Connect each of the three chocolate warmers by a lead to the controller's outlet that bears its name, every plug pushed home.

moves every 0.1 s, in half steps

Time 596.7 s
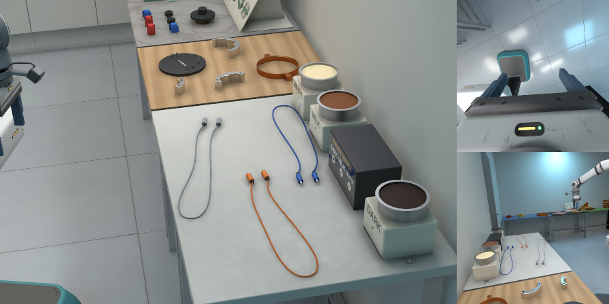C533 R381705585501600500488500401110e327619656

hold
B502500499
B508500497
B516500494
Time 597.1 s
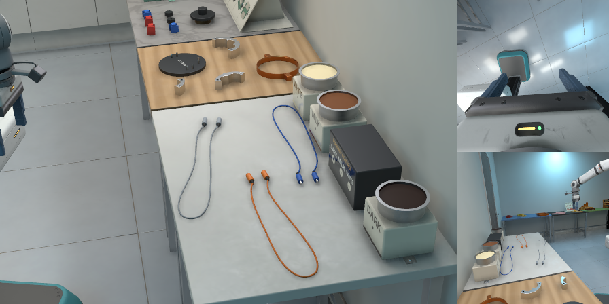C533 R382705585501600500488500401110e329619656

B523500490
B530499484
B537499481
B542499479
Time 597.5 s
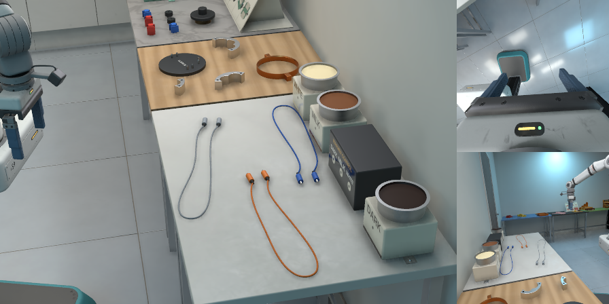C533 R394705580501600500485500401110e341619653

B546499476
B550498474
R499500498 B552498472
B552498473
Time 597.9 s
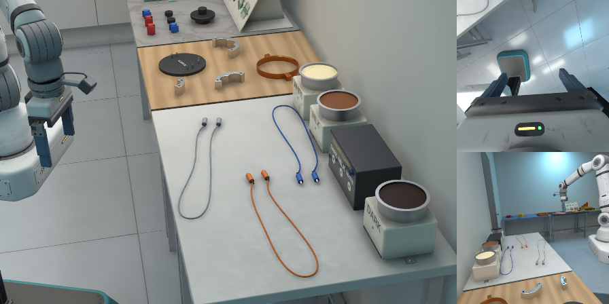C533 R411706572501600500480500402110e360619648

B551498474
B549497475
B546497478
B541497481
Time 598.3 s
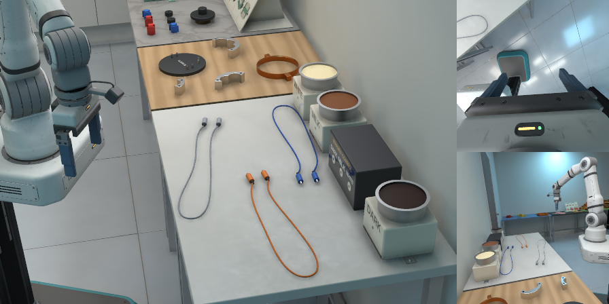C533 R424705563501600500474500403110e379619642

R499500503 B536496486
B529496491
R500500500 B522496497
B515495503
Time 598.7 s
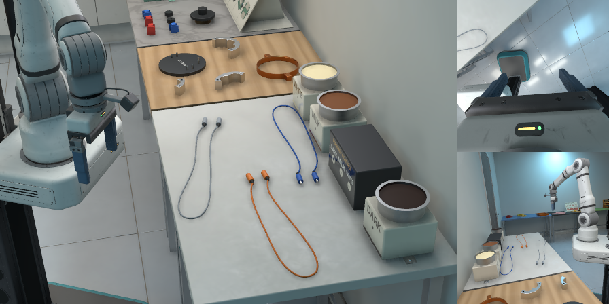C533 R432706558501600500470500405110e391619638

hold
hold
hold
hold
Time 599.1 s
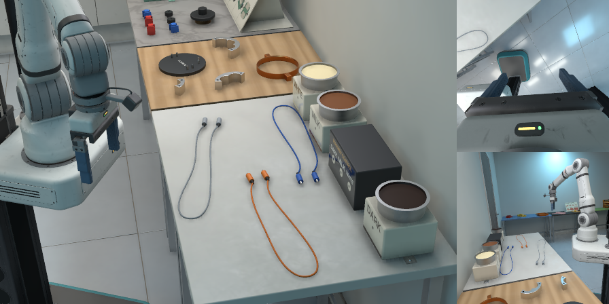C533 R432705558501600500470500404110e392619637

hold
hold
hold
R525512520499508498460 B500500500
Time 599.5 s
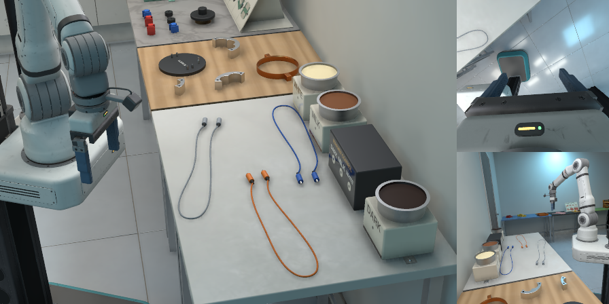C533 R432706558501600500470500405110e392619638

R552526541497516495460
R571534559496522493460
R581538564497526492460
R585540567497528492460
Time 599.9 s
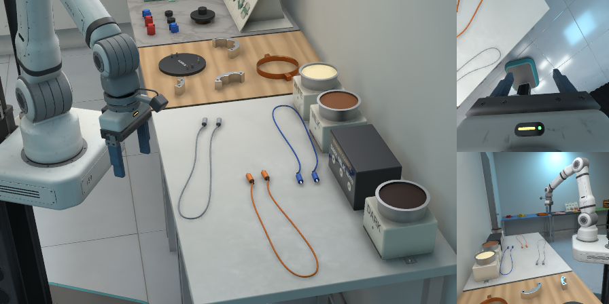C533 R448713571505600497454500411080e393619641

R584540570496528490460
R584542570495528492460
R586542568495528492467
R586542568495528492500
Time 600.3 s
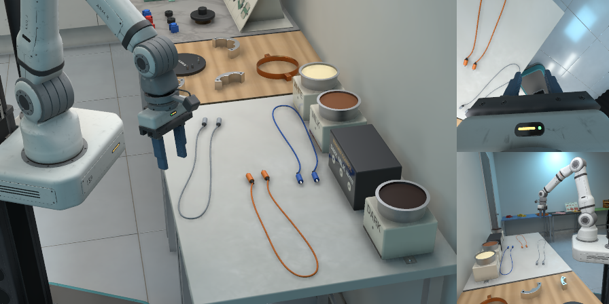C533 R467722585509599492436499423044e398619643

R584540570496528493500
R585540567496526493500
R587542566495526492500
R585542567493528493500
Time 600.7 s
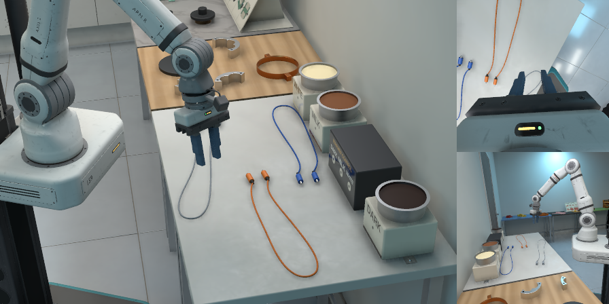C533 R485731599511598485422499437033e408621643

R586540568493528493500
R586540568493528493500
R585540567494528494500
R583540568494528494500
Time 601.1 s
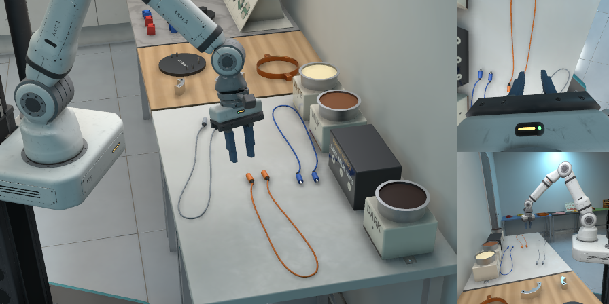C533 R503740614510597478411499455033e423626645

R583542568492528495500
R582542566492528495500
R582540566492528495500
R582540566492526495500
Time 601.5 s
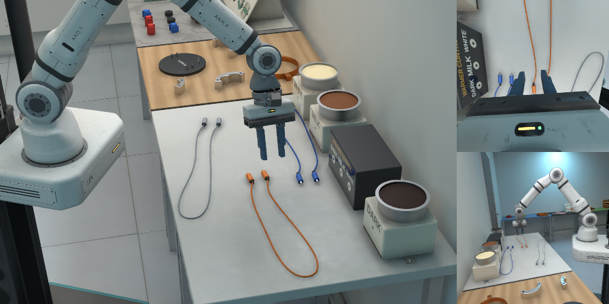C533 R519748626508595471404499472033e440635651

R580542566493524497500
R569544556494518499500
R554542544496512498500
R536532531499506498500
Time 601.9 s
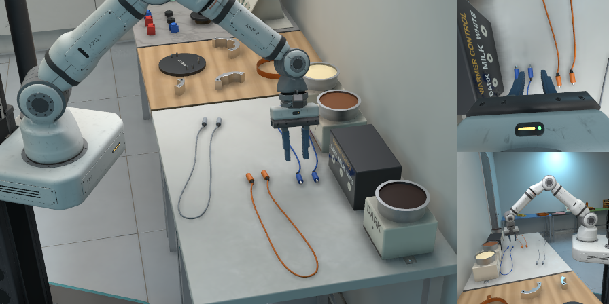C533 R535758639504594466401499487033e455648657

R523522521
R511510510
hold
hold
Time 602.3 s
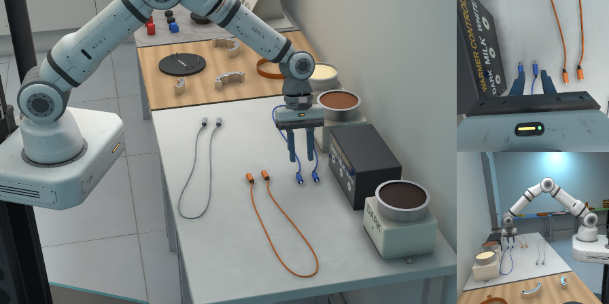C533 R537760641504594466401500487033e458651659

hold
hold
R498512497
R496524493
R495538492
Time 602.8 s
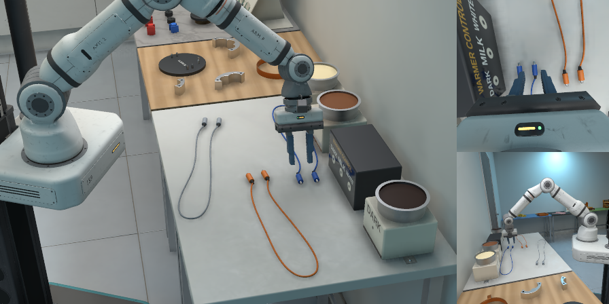C533 R537763640504594466401500487033e459652658

R492542491
R494538494499498498500
R498528497
R500518500
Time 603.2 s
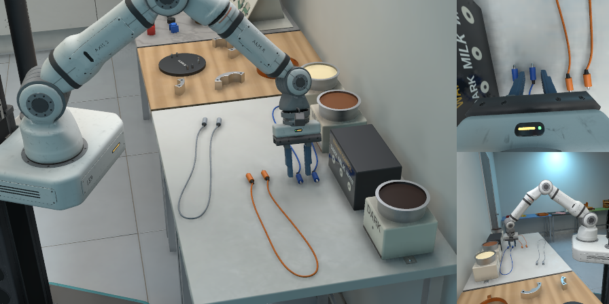C533 R536771639505594466401500486033e461655658

R500512500
R500506500
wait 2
R500498500500500500467
hold
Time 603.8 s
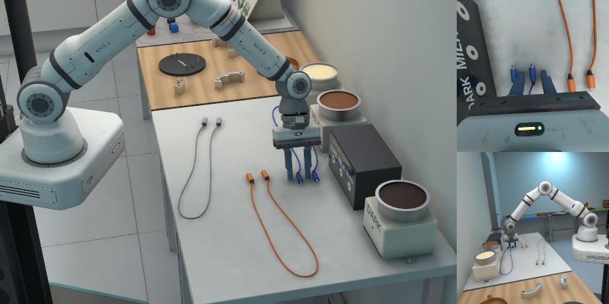C533 R536772639505594466401500486033e462656658

hold
hold
hold
hold
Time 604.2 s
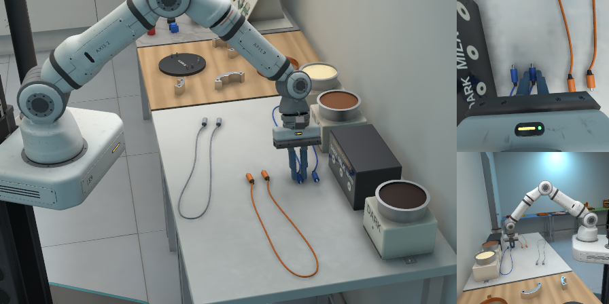C533 R536772639505594466401500486014e462656658

hold
hold
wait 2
R497478507
R496452517
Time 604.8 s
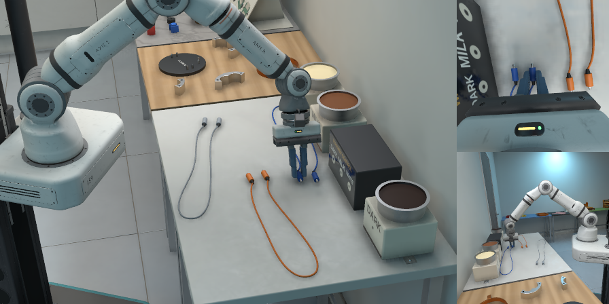C533 R536769640505594466401500486013e461655658

R493430530500494500500
R490426547500486500500
R486446571501468502500
R484472591501450502500
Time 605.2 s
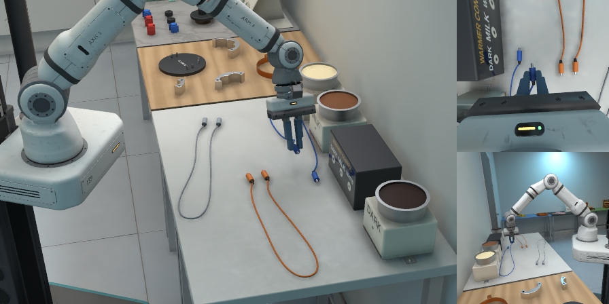C533 R534757649509594467403500474013e454647663

R483492601500442500500
R483498601500442500500
R481500600500440500500
R481502600501440502500
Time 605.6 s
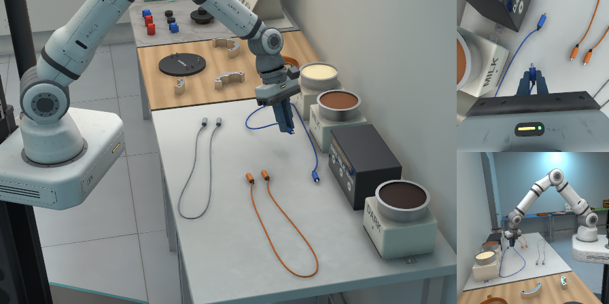C533 R530756673524594474427500431013e447642671

R482502602501440502500
R482502602501440502500
R482500602500440500500
R479500601502442499500
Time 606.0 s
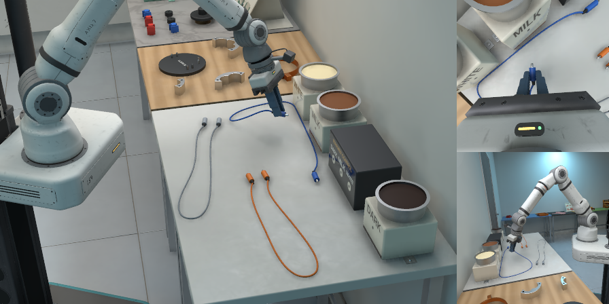C533 R526756695532594487464499407013e442640678

R479502601503442501500
R482504602501442502500
R492510600500442500500
R504516592500448500500
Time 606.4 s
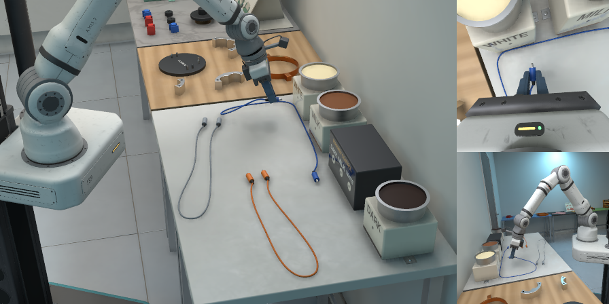C533 R524758717535594502506499400013e441640685

R520520565500466500500
R532524536501482502500
R532522517
R523514507502498499500
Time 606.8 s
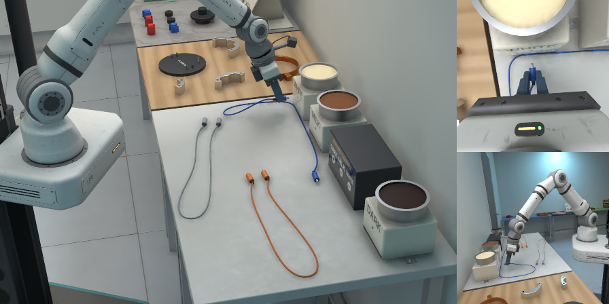C533 R530763724533594506518500402013e446647689

R511506502
hold
hold
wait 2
R502500499
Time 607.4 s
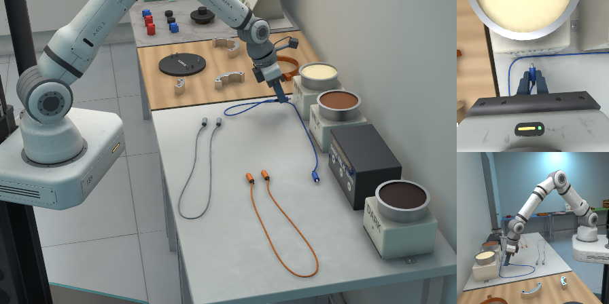C533 R531763725534594506518500402013e447648689

R507500500
R512498500
R513498499
R512498500
